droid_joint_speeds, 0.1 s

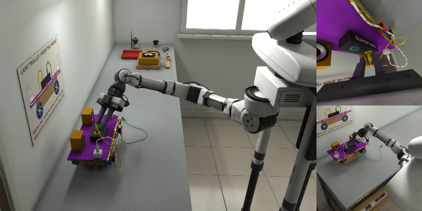R joints 64 81 -69 81 -71 73 138, 860 -132 194, 42 61 -67, -82 57 1, 24. Torso joints 640. Base. Camera 724 983 868, -8 -88 -47, -100 8 2

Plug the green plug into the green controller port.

[0.43, 0.20, 0.05, 0.33, -0.08, 0.24, -0.19, 0.78, -0.002, 0.000, 0.000, 0.00]
